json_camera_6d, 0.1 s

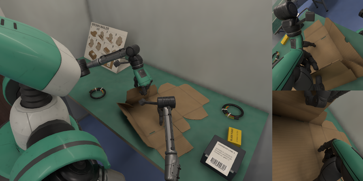R 135 128 867, 6 76 65, 17 -65 74, 65, tips 17 -10 122, 16 95 126, 6 44 74, -10 40 66, -21 39 60. L 21 11 866, -6 67 74, -57 -63 53, 7, tips 16 -28 107, 19 -54 104, 6 -46 63, -9 -44 55, -22 -42 50. Base. Camera 668, -5 -77 -63
{"right": {"position": [0.135, 0.128, 0.867], "rotation": [-0.984, -0.062, 0.165, 0.165, -0.649, 0.743], "gripper": 0.065, "thumb": [0.017, -0.010, 0.122], "index": [0.016, 0.095, 0.126], "middle": [0.006, 0.044, 0.074], "ring": [-0.010, 0.040, 0.066], "little": [-0.021, 0.039, 0.060]}, "left": {"position": [0.021, 0.011, 0.866], "rotation": [-0.819, 0.390, -0.421, -0.571, -0.628, 0.528], "gripper": 0.007, "thumb": [0.016, -0.028, 0.107], "index": [0.019, -0.054, 0.104], "middle": [0.006, -0.046, 0.063], "ring": [-0.009, -0.044, 0.055], "little": [-0.022, -0.042, 0.050]}, "base": [0.000, 0.000, 0.000]}

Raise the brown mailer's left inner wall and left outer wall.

{"right": {"position": [0.134, 0.140, 0.877], "rotation": [-0.985, -0.063, 0.159, 0.163, -0.623, 0.765], "gripper": 0.063, "thumb": [0.019, -0.008, 0.122], "index": [0.018, 0.095, 0.126], "middle": [0.006, 0.044, 0.074], "ring": [-0.010, 0.040, 0.066], "little": [-0.021, 0.039, 0.060]}, "left": {"position": [0.021, 0.005, 0.865], "rotation": [-0.814, 0.391, -0.430, -0.579, -0.600, 0.552], "gripper": 0.011, "thumb": [0.018, -0.024, 0.106], "index": [0.018, -0.065, 0.106], "middle": [0.006, -0.043, 0.066], "ring": [-0.010, -0.042, 0.061], "little": [-0.022, -0.041, 0.053]}, "base": [0.000, 0.000, 0.000]}
